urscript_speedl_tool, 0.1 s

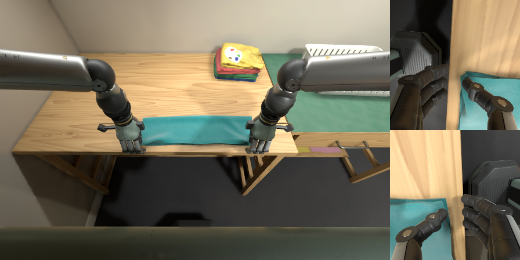R 223 565 324, -5 100 -5, -1 -5 -100, 23, tips 0 -21 144, 23 19 147, 0 19 146, -23 20 147. L -218 564 321, 4 100 -5, 1 5 100, 22, tips 0 21 145, 23 -19 147, 0 -19 147, -23 -19 147. Base. Head 0 55. Camera 596, 0 82 57, 100 0 0

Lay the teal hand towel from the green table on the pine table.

speedl(in_tool([0.000, 0.032, -0.088, 0.11, -0.07, -0.01]), a=5) # right
rq_move(202) # right
set_thumb([0.000, -0.012, 0.005]) # right
set_index([0.000, 0.013, 0.000]) # right
set_middle([0.000, 0.013, 0.000]) # right
set_ring([0.000, 0.000, 0.000]) # right
speedl(in_tool([-0.006, -0.030, -0.088, -0.12, -0.07, 0.01]), a=5) # left
rq_move(206) # left
set_thumb([0.000, 0.013, 0.000]) # left
set_index([0.000, -0.019, -0.001]) # left
set_middle([0.000, -0.014, 0.000]) # left
set_ring([0.000, -0.012, 0.006]) # left
set_base([0.000, 0.000, 0.00])
set_head([0.00, 0.00])
